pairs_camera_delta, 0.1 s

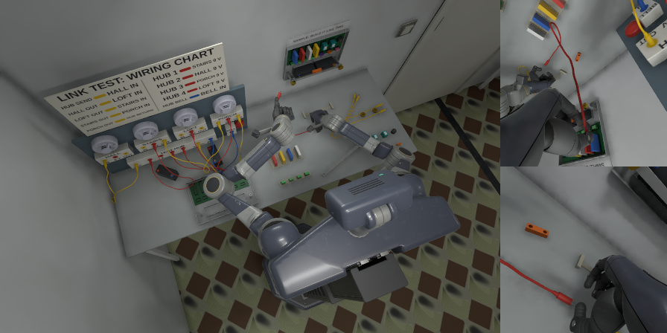R 331 -210 1603, 3 36 93, -31 -88 35, 13, tips 18 27 107, 17 67 108, 6 44 74, -10 41 66, -21 39 60. L 111 -267 1279, -10 -93 36, -28 -32 -90, 0, tips 15 -39 124, 16 -55 126, 7 -45 64, -10 -42 57, -22 -41 52. Base. Camera 1474, -3 -36 -93

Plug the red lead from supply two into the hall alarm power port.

R: position x=-6 y=+9 z=+16 rotation rx=+0.4 ry=-0.4 rz=-0.6 grip=+1 thumb thumb_x=+0 thumb_y=+0 thumb_z=+0 index index_x=+0 index_y=+0 index_z=+0 middle middle_x=+0 middle_y=+0 middle_z=+0 ring ring_x=+0 ring_y=+0 ring_z=+0 little little_x=+0 little_y=+0 little_z=+0 | L: position x=+0 y=+0 z=+0 grip=+1 thumb thumb_x=+1 thumb_y=-10 thumb_z=-3 index index_x=+2 index_y=+10 index_z=-4 middle middle_x=+0 middle_y=+0 middle_z=+0 ring ring_x=+0 ring_y=+0 ring_z=+0 little little_x=+1 little_y=+0 little_z=+0 | base forward=+0 left=+0 turn_left=+0.0
